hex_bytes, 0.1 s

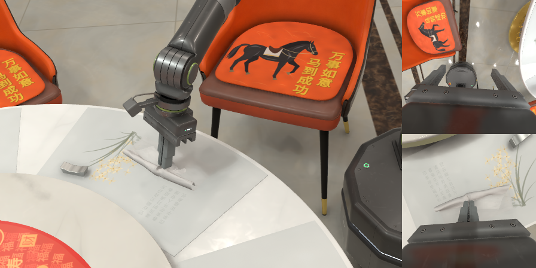R -147 878 907, -21 97 -16, -62 0 78, 2. L 486 635 679, 0 100 0, -100 0 1, 110. Camera 1662, -6 67 74, 100 8 0

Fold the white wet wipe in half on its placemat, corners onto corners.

78F8307CD8217F7772FAF7FA7FA7FC800800800000
